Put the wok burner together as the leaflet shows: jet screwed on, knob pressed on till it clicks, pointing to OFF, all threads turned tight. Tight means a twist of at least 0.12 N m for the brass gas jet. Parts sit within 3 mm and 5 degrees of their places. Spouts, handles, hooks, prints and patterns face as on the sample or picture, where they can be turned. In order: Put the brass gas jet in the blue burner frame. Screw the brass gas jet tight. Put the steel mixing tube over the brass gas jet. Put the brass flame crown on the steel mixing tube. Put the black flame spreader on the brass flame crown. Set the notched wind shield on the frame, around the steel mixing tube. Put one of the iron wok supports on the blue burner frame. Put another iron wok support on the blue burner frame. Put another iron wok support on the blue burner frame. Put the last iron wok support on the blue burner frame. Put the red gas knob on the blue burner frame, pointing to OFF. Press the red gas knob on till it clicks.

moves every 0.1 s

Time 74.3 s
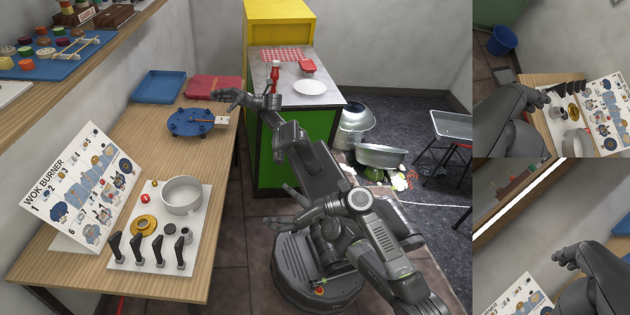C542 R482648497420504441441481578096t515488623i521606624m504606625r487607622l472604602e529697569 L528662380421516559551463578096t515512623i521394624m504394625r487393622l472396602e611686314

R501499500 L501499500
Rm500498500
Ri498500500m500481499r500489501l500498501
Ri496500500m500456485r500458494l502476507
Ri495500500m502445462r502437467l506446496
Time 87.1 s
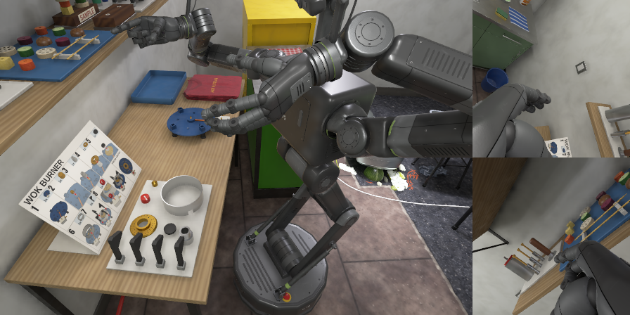C542 R433563437470497405405499530072t515488623i515606624m506544575r490540566l479539560e461614535 L494554353408516536529463589096t515512623i521394624m504394625r487393622l472396602e615562335

R510505457485474488500
R512503459482473485500
R513501461480472483500e491523478
R512498465477471481500e494523480
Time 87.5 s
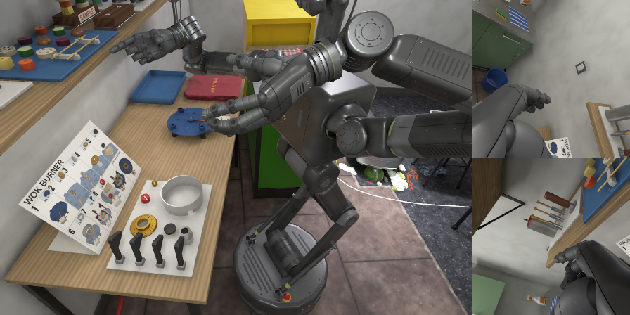C542 R439564421503476403403521492072t515488623i515606624m506544575r490540566l479539560e458621528 L493554353408516536529463589096t515512623i521394624m504394625r487393622l472396602e615562335

R512495470475471479500e495525478
R510492476472470476500e496528475
R507490483470470474500e498531475
R507488492467468470500e501531476
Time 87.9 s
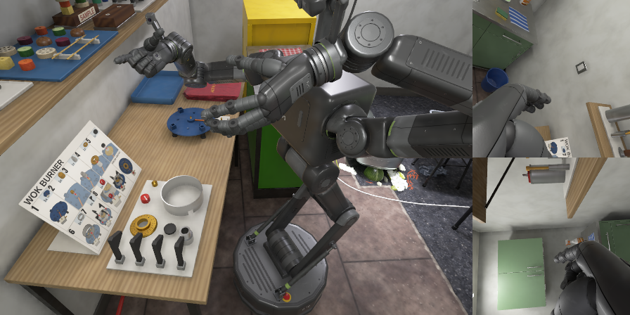C542 R443560412524445420421537451072t515488623i515606624m506544575r490541566l479539560e456632518 L493554353408516536529463588096t515512623i521394624m504394625r487393622l472396602e615562335

R509485502466466467500e504531478
R506484511466466464500e505528481
R496484519466468463500e506525482
R483489525465470461500e507525483
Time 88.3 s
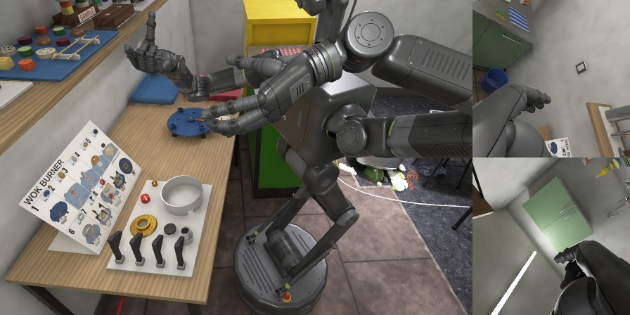C542 R445552416510405471477527406072t515488623i515606624m506544575r490541566l479539560e458643510 L493554353408516536529463588096t515512623i521394624m504394625r487393622l472396602e615562335

R469498528465473458500e509526483
R457510527465477456500e510525484
R447523525466480454500e512525483
R442538521468483452500e513525483
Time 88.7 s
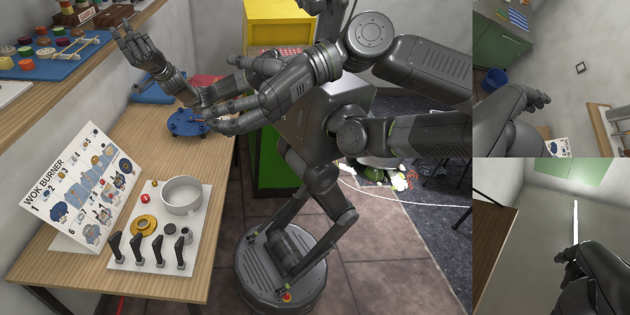C542 R427556428455411511513481403072t515488623i515606624m506544575r490541566l479539560e462653504 L493554353408516536529463588096t515512623i521394624m504394625r487393622l472396602e615562335

R441553516470485451500e514525483
R445568510472488450500e515524484
R452579503475490449500e516522485
R462588497478492449500e517521485
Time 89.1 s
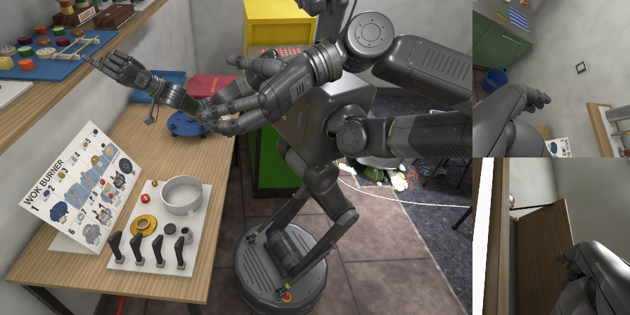C542 R403583433409467523502441420072t515488623i515606624m506544575r490541566l479539560e468662498 L493554353408516536529463588096t515512623i521394624m504394625r487393622l472396602e615562335

R474593491481493451500e517520486
R487596488484494452500e517519487
R497594488486495453500e516517490
R503593495486498454500e516515494
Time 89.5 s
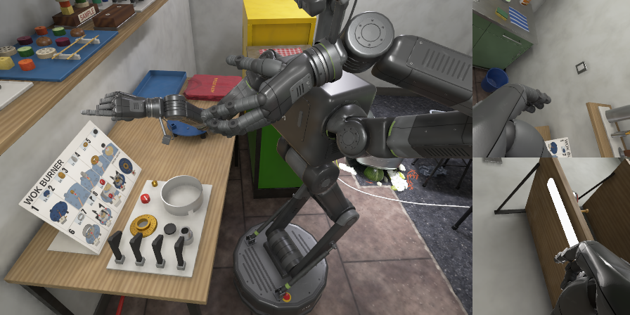C542 R396623428407534515465435433072t515488623i515606624m506544575r490541566l479539560e475670493 L493554352408516536529463588096t515512623i521394624m504394625r487393622l472396602e615562335

R505594509485504453500e516514501
R506591525484510455500e516512508
R508585535484515457500e515511513
R511575538485517461500e513509515
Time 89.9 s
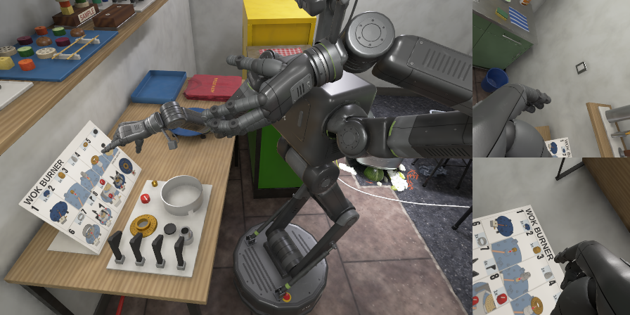C542 R400661435446584509424457451072t515488623i515606624m506544575r490541566l479539560e481675496 L493554352408516536529463588096t515512623i521394624m504394625r487393622l472396602e615562335

R514562536488517466500e511507513
R517551531490516471500e510506512
R517540525493514476500e509504509
R514530519495511482500e507503507
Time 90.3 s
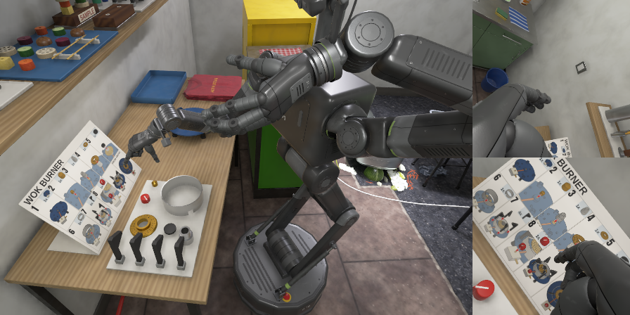C542 R408684447486599503404487474072t515488623i515606624m506544575r490541566l479539560e486678501 L493554353408516536529463588096t515512623i521394624m504394625r487393622l472396602e615562335

R511521515496508486500e505502506
R507513510498505491500e503502504
R503506505499503496500e501501502
R501501501500501499500
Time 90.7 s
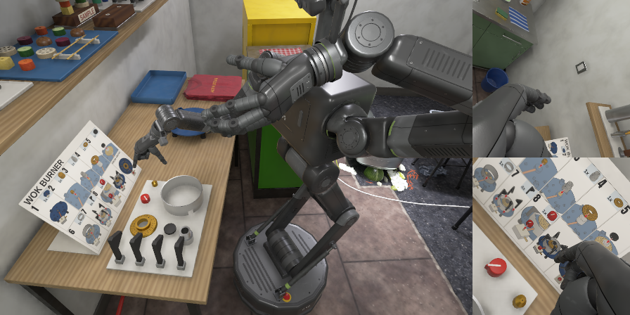C542 R412690451500600500402500483072t515488623i515606624m506544575r490541566l479539560e487678503 L493554353408516536529463588096t515512623i521394624m504394625r487393622l472396602e615562335

R500499500
hold
hold
R498511501t500503501i500497501
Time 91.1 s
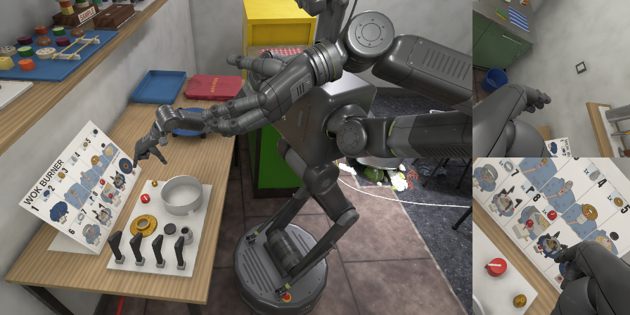C542 R412690451500600500401500483072t515488623i515605624m506544575r490541566l479539560e487678503 L494554353408516536529463588096t515512623i521394624m504394625r487393622l472396602e615562335

R497523502t500509502i500492502
R497533502t500511501i500489501
R497533502t500512500i500487500
R498531501t500510500i500489500
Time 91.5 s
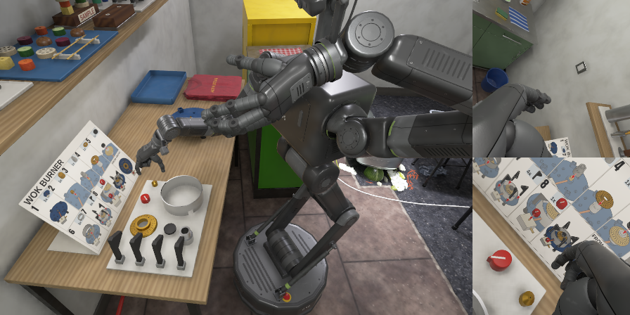C542 R411702452500600500402500483051t515501624i516591625m506544575r490541566l479539560e491680504 L493554353408516536529463588096t515512623i521394624m504394625r487393622l472396602e615562335

R499529501t500511500i500488500
R500528500t500513500i500487500
R500527500t500511500i500488500
R500524500t500510500i500495500
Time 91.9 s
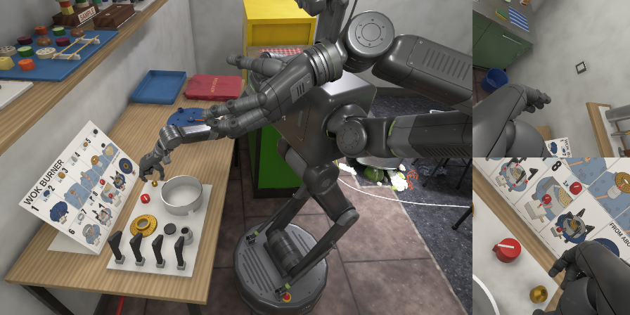C542 R411713452500600500402500483030t515515625i516576625m506544575r490541566l479539560e494682504 L494554353408516536529463588096t515512623i521394624m504394625r487393622l472396602e615562335

R500520501t500508500i500495500
R500512501t500503499i500494499m500500499r500500499
Rt501518496i502477495m500500497r500500497l500501498
R499500500t500500499i500499500m501500500r500499500l501500500
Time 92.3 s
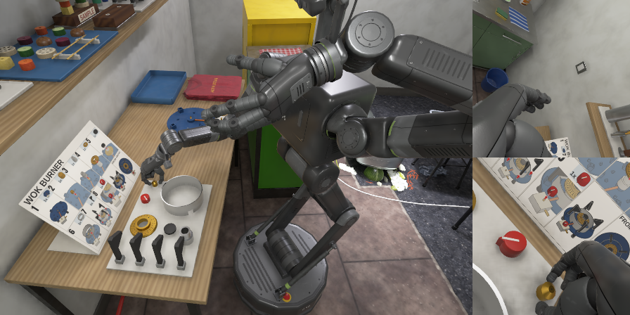C542 R411718452500600500402500483011t516527623i516563623m506544573r490540565l478539558e496683504 L494554353408516536529463588096t515512623i521394624m504394625r487393622l472396602e615562335

Rt501514497i501489497m500500499r500500499l501500499
Rt499494502i498511502m500500502r500500501l500500501
Ri499508502l500500501
Rt499491502i499510502m500500501
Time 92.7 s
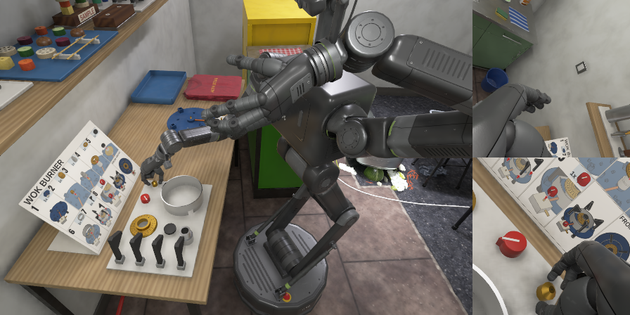C542 R411718452500600500402500483020t515523625i515572626m506544574r490540566l479539559e496683504 L494554353408516536529463588096t515512623i521394624m504394625r487393622l472396602e615562335

Rt500504500i500496500
Rt501508500
Ri500493500
Rt500506500i500494500
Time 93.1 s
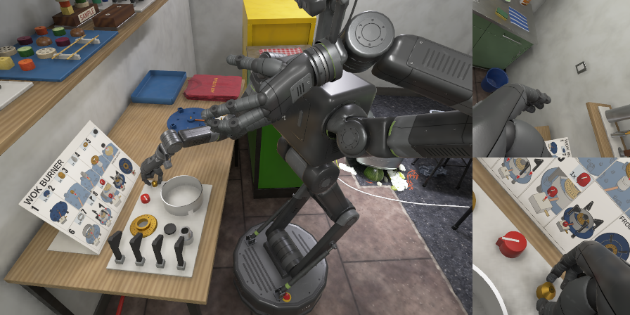C542 R411718452500600500402500483012t515528625i515567626m506544574r490540566l479539560e496683504 L494554353408516536529463588096t515512623i521394624m504394625r487393622l472396602e615562335

Rt500505500i500494500
Rt499500500
Rt500508497i501491497m500500499l500500499
Rt501516494i502484494m500500497r500500497l500500497
